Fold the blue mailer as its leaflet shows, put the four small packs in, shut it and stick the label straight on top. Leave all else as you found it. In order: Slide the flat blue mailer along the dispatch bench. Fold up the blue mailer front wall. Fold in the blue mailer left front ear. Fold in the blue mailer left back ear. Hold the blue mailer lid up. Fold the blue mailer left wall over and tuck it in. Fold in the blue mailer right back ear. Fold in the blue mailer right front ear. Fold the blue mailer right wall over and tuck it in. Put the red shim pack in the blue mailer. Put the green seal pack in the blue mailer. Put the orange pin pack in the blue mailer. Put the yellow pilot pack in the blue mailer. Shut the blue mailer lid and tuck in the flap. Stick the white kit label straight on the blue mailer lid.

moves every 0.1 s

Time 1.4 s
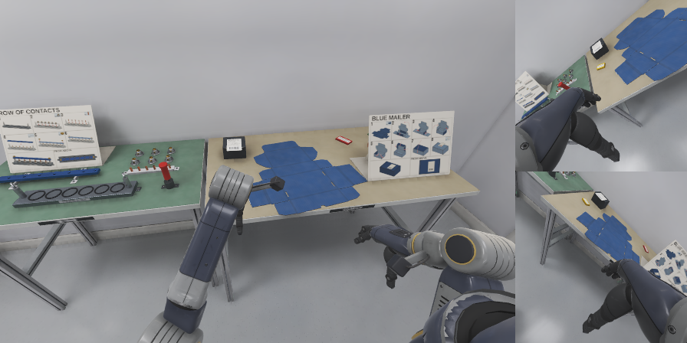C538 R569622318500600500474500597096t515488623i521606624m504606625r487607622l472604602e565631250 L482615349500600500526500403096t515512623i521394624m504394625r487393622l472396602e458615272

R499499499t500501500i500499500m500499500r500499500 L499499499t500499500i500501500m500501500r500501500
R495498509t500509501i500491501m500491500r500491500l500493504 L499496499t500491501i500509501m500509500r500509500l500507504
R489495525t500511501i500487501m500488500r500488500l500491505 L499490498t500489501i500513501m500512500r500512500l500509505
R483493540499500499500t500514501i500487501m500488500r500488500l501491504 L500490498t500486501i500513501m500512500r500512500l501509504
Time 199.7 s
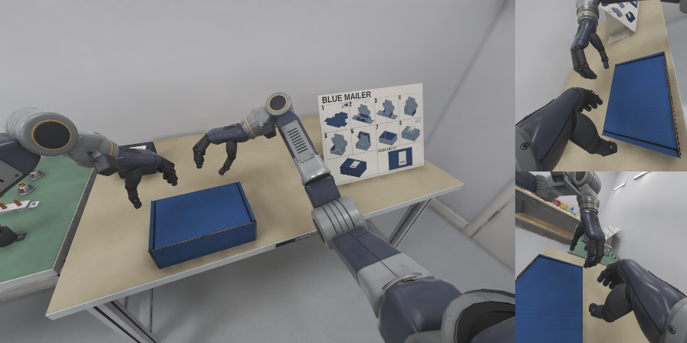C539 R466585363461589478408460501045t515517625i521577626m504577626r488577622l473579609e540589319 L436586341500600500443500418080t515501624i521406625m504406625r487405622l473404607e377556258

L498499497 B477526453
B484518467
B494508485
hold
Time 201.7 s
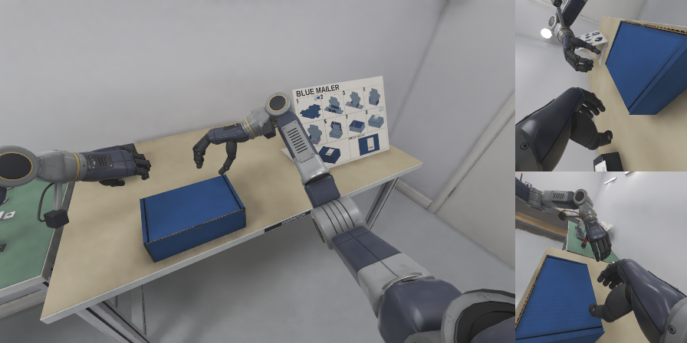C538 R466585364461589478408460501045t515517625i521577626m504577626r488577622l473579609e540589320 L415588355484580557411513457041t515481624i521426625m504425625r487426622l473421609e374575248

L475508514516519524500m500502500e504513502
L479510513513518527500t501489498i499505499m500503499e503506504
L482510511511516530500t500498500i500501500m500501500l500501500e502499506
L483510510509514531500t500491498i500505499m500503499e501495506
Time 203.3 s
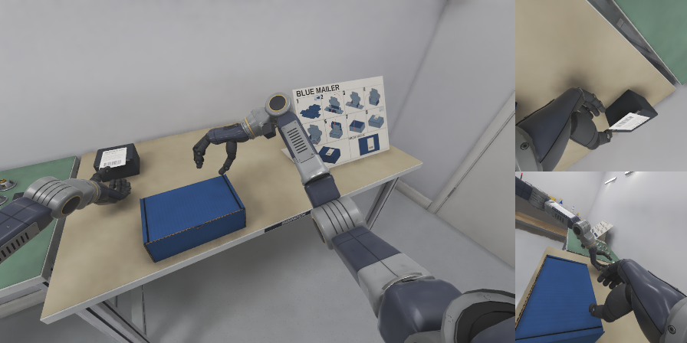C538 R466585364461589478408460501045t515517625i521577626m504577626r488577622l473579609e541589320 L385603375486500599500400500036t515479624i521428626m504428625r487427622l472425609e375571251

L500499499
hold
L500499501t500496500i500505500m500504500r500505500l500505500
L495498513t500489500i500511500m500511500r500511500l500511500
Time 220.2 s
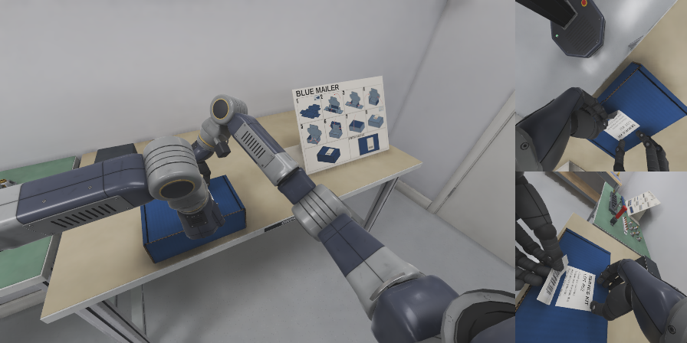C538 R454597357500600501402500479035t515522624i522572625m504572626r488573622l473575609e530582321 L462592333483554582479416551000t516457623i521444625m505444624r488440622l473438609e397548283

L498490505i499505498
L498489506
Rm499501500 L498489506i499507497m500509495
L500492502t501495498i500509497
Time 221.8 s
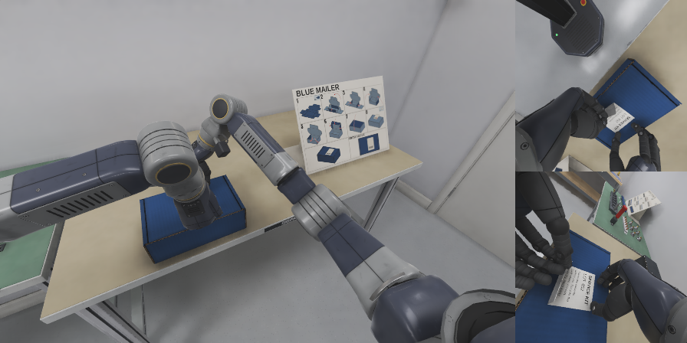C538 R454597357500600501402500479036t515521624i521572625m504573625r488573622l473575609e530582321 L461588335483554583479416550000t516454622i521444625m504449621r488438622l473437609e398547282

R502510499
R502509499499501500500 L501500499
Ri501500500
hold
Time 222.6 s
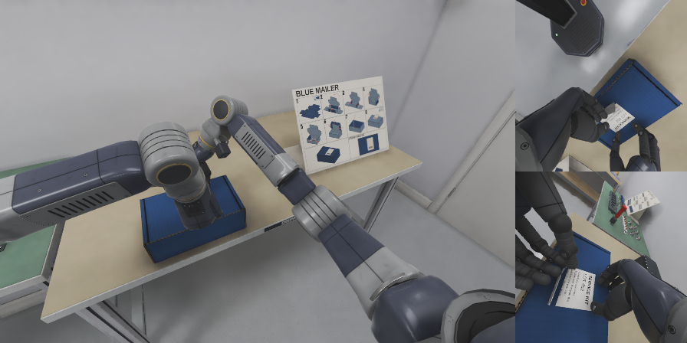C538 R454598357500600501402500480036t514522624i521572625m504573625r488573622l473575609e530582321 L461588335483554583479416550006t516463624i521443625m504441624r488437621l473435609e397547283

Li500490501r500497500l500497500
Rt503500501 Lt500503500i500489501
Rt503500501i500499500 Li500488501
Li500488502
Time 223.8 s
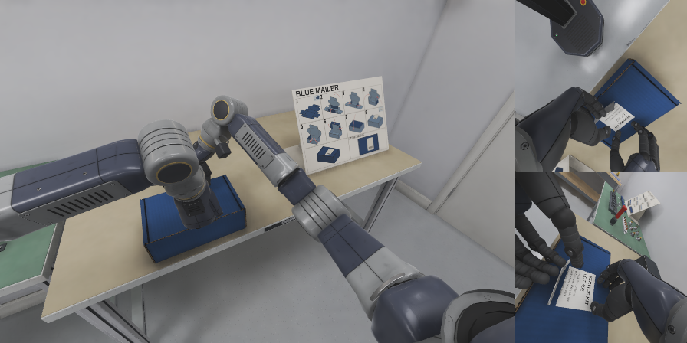C538 R454598357500600501402500479038t515521624i521574625m504573625r488576622l473578609e530582322 L461588336483554583479416550020t515472625i521439624m504435625r488434621l473432609e398546283

R502500500t507471499i500522500m501527499r500519500l500520498 L501500503495500498500i501481503
R501494500t504466497i500527499m501527499r500517500l500518496 L501503504494500497500i501481503
R501491497500499500500t498483499m500527498r500514500l500511496 L502507504494500496500i501481503
R503494491500496500500t495498501i500506500m500509500r500509500 L503510504493500496500i500480503
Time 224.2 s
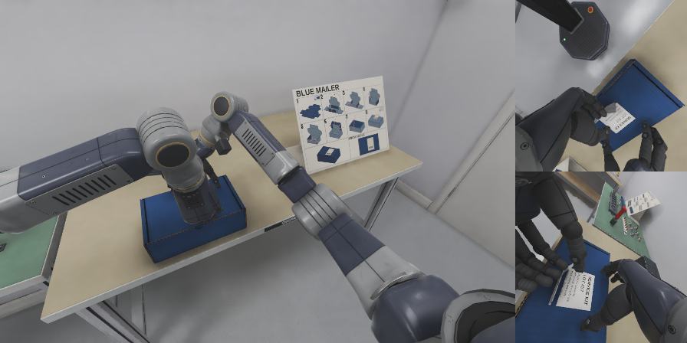C538 R455596356500600500402500478096t519488623i521602624m505606624r488596622l473599605e530581322 L461588337485561578475422557019t515472625i521440624m504435625r488434621l473432609e399547283

R506498488500493500500m499498501 L504512503492500495500i500477503
R507500487500492500500t497505501 L506512502491500495500i500474504
R507501487500493500500i500498500m500494501 L506511502491500496500i500480503
R508500485500493500500 L504504499493500497500i500510499
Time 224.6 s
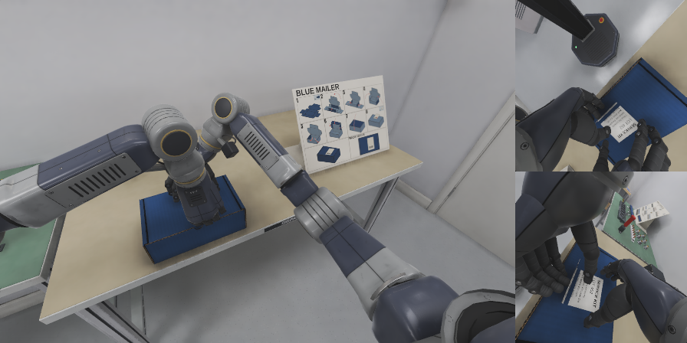C538 R457596351500600500405500469091t515494625i521600625m504601625r488599622l473599605e531583320 L463592337489571570471431566031t515472625i521417628m504435625r488434621l473432609e400551284

R506499485500493500500m500499500 L502502496495500497500i500516498
R503499491 Li500514498
L500500498
hold
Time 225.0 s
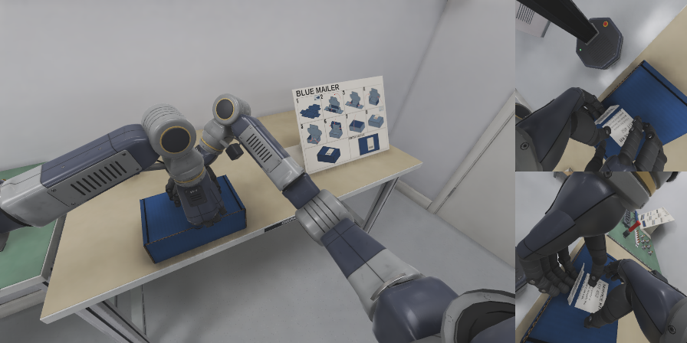C538 R458596347500600500407500463090t515494624i521599625m504599625r488599622l473599605e532585320 L463593336491574566469434569023t515472625i521433626m504435625r488434621l473432609e400552285

Li500501500
hold
hold
L501499498
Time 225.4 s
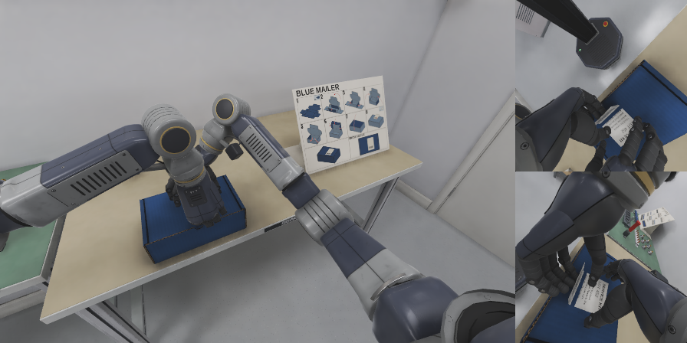C538 R458596347500600500407500463090t515494624i521599625m504599625r488599622l473599605e532585320 L463593336491574566469434569023t515472625i521434626m504435625r488434621l473432609e400552285

hold
hold
R501504499 L501501498498500499500t500498500i500503500m500501501r500501500l500502500
R501509498 L501502496496500498500t500494500i500506500m500504501r500504500l500505500
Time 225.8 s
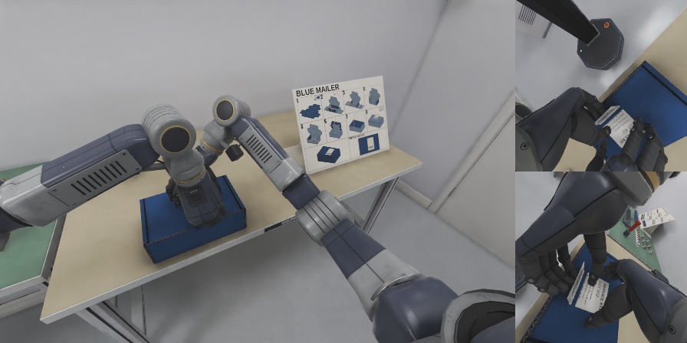C538 R458597347500600500407500463090t515494624i521599625m504599625r488600622l473599605e532585320 L464593335491576565469436570021t515471625i521436626m504435626r488435621l473433609e400553285

R500510499 L502503495i500506500m500505500l500505500
R500509499 L502503495498500499500t500494500i500507500m500506500r500504500l500505500e500500500
R501510499 L502503496498500499500t500497499i500503499m500502499r500505500l500504500
R501511499 L501503497498500499500t501489497i499507498m500504499l500503500
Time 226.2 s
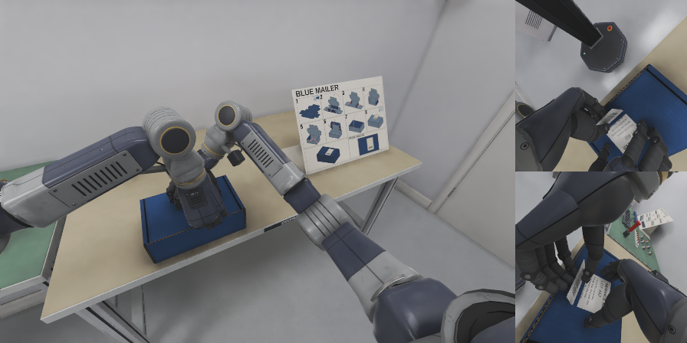C538 R458599348498600501407498463090t514494624i521599625m504599624r488600622l473599605e533588320 L464595334493578562467439572008t515465624i521443625m504441625r488441621l473439609e400553285

R500511500m500501502 Lt500496499i500503499m500502499
Lt500491497i500506498m500503499
Rt501501500 Lt501491496i500506498m500503499r500506500l500506500
Rm500502502 Lt501492497
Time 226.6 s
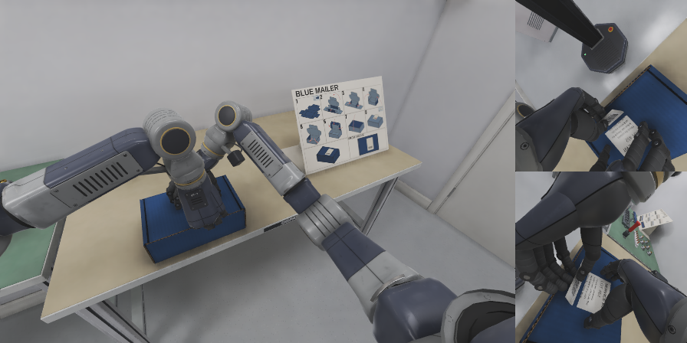C538 R458599348498600501407498463090t515493624i521599625m504598624r488600622l473599605e532588320 L464595334493578562467440573000t516458622i521445624m504444624r488445622l473443610e400554286

Rm500502502 Lt500494498i499505499
hold
Rt501502501m500502503 L499500501t500496499
Lt500497499r500501500l500501500
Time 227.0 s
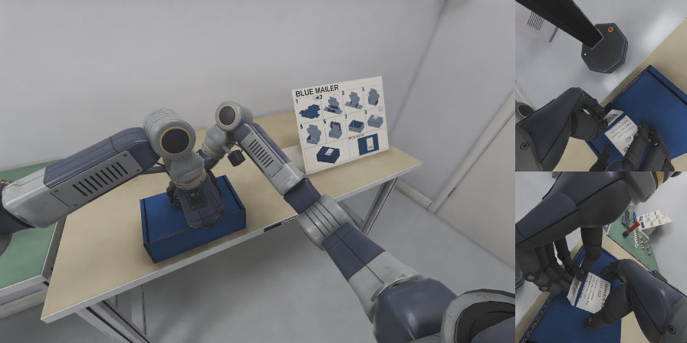C538 R458599348497600501407498463090t515494624i521599625m504598625r488600622l473599605e532588320 L464595334493578562467440573000t516459623i520446625m504445624r488448621l473446609e400554286

Rm500503502 L499501501t500498500i500503499m500499501
Rm500503502 L499501501t500499500i500502499
Lt500501501i500501500
Rt500502500m500504501 Lt500501500i501500500m500499500
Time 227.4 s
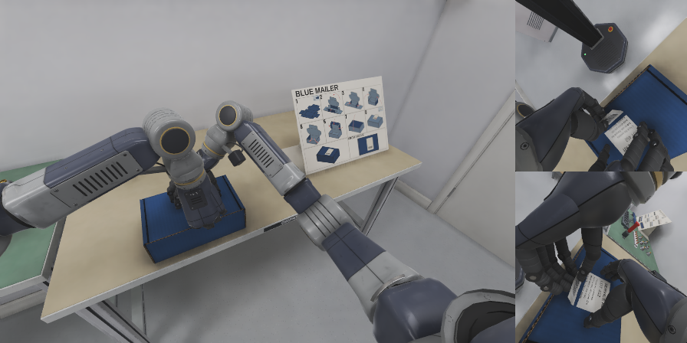C538 R458599348497600501407497463089t515494625i521599625m504598626r488600622l473599605e532588320 L464595334493578562467440573000t515460624i520447625m504444625r488449621l473447609e399554286

Lt503484494i500507497m501510494r500494500l500495500
Lt503482493
Lt503484494m500510494l500495500
Lm500510494r500495500l500495500
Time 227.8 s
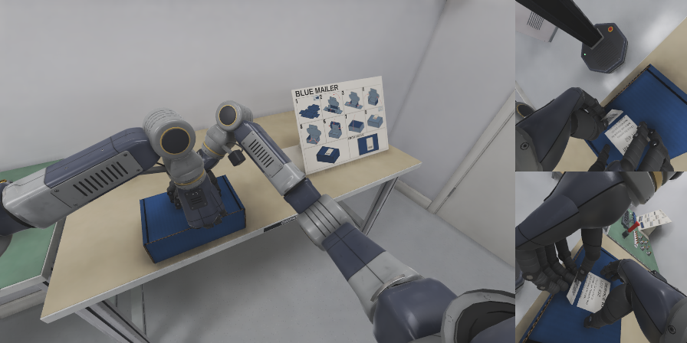C538 R458599348497600501407497463089t515494624i521599625m504599625r488600622l473599605e532588320 L464595334493578562467440573000t516458623i521447624m504448622r488443621l473442609e399554286

Ll500494500
hold
hold
Rt500502501
Rm499504501
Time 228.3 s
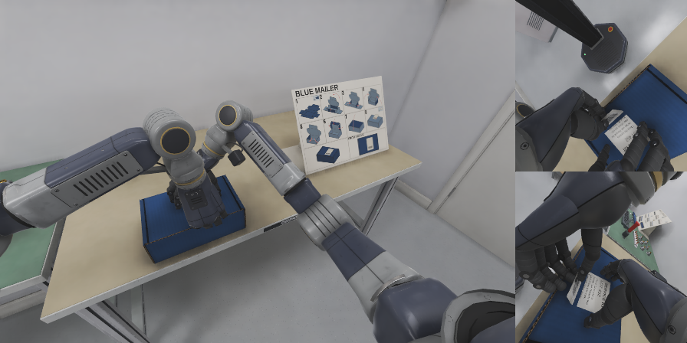C538 R458599348497600501407497463089t515494624i521599625m504599625r488600622l473599605e532588320 L464595334493578562468440573000t516458623i521447624m506449622r488440621l473436609e399554286

hold
hold
R500513499 L499498499
L499497499
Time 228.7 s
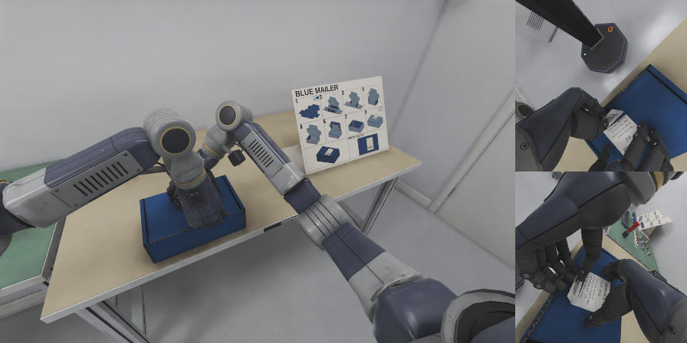C538 R458599348497600501407498463089t515495625i521599625m504599625r488600622l473599605e532588320 L464595334493578562468440573000t516458623i521447624m506449622r488440621l473436609e399554286

Rt501501500 L500497498
L500497498
hold
L499499499
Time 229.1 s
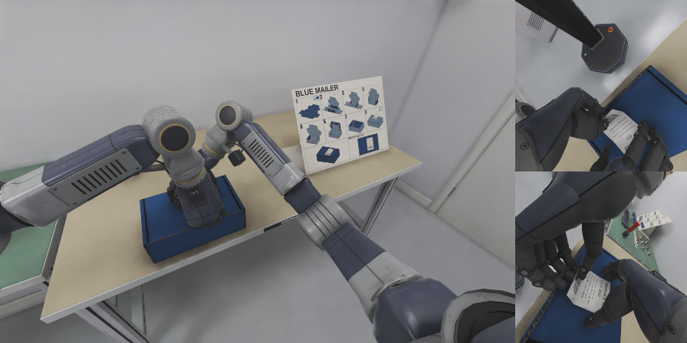C538 R458599348497600501407498463089t515495625i521599625m504599625r488600622l473599605e532588320 L464594334493578562468440573000t516459623i521447624m506449622r488440621l473436609e400553286

Rt501501500
hold
hold
L498495501
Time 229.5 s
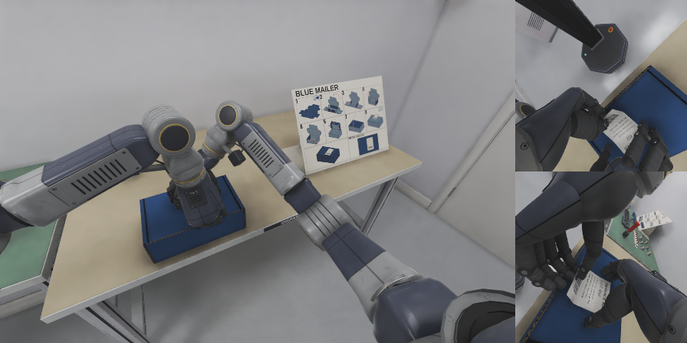C538 R458599348497600501407498463089t515494624i521599625m504599625r488600622l473599605e532588320 L464594334493578562468440573000t516459623i521448624m506449622r488440621l473436609e400553286

L498490502501500500500
Rm500505500 L497489503502500501500
L497489503502500501500
L498490502502500501500
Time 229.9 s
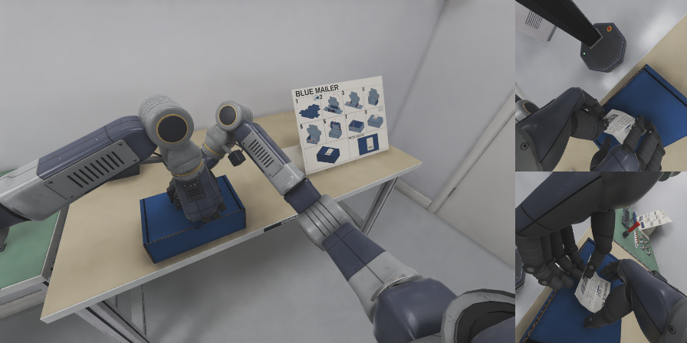C538 R458599348497600501407498463090t515494624i521599625m504599625r488600622l473599605e532588320 L464590335492577563468438572000t516459623i521447624m506449622r488440621l473436609e400551286

R500513499m500505501 L499491500502500501500
R500513499 L500490498503500501500
L500491499
Rm500505502 L499493501502500501500
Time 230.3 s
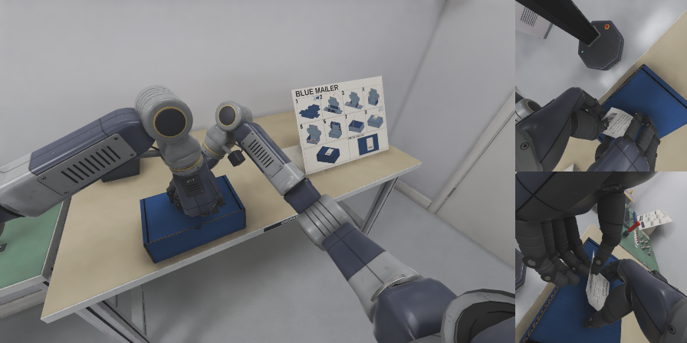C538 R458599348498600501407498463090t515494624i521599625m504599625r488600622l473599605e532588320 L464586335491575566469435569000t517459623i521447624m506450621r488440621l473436609e401549286

L499494502502500501500e499493498
Rt501501501 L499496501
R500513499499500497500
hold
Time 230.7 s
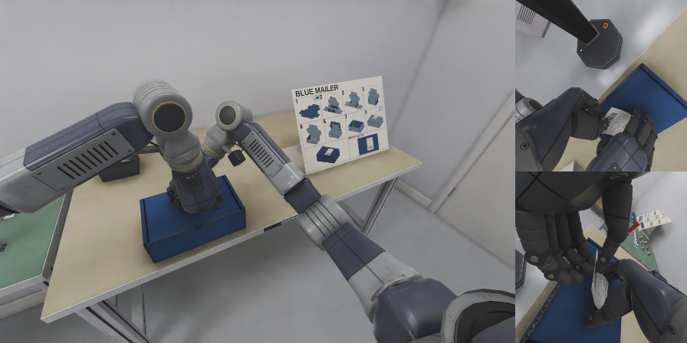C538 R458599348497600501407498463089t515494625i521599625m504599625r488600622l473599605e532588320 L463583336490573567470433568000t517459623i521447624m506450621r488440621l473436609e401547285

hold
L499498501501500500500
L499495501502500500500
R500509499m499506501 L499493501502500501500
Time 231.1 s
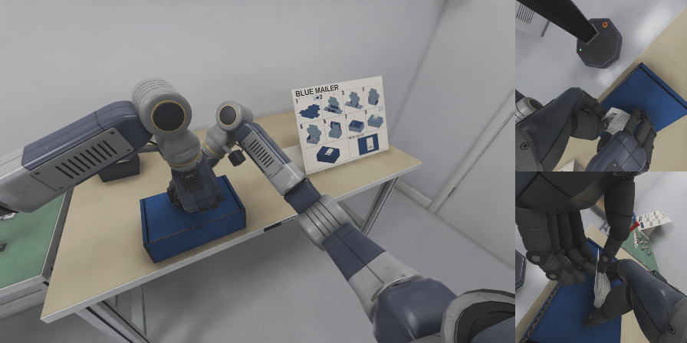C538 R458599348497600501407497463089t515495625i521599625m504599625r488600622l473599605e533588320 L463582336490572568470432567000t517459623i521447624m506450621r488440621l473436609e401546285

R499503500t501500499 L499493501502500501500
R497494505t501500499 L500494500503500501500
R494486512t500499499m500504500 L500496498504500502500
R492483520500502499500t499503501i500497501m500496499 L500497497505500503500
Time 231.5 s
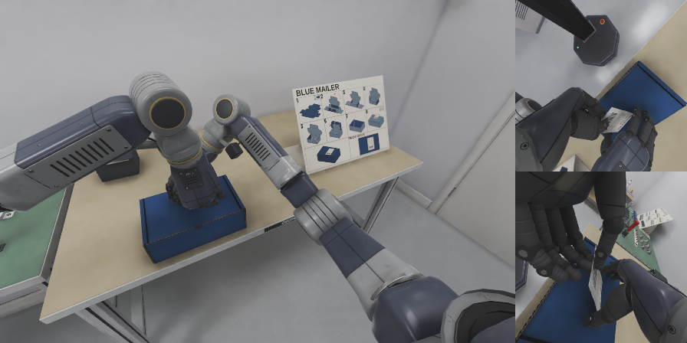C538 R457596350499600500407499463091t516495624i521599625m503604626r488600622l473599605e530583320 L463580336488569571471429564000t517459623i521447624m506450621r488440621l473436609e401544284

R493485527501504499500t499499500i500501500 L501498497506500503500
R499489530501505500500i500501500 L501499498506500503500
R508491529500506500500 L500500500506500503500
R521492524500507500500 L500500501506500503500
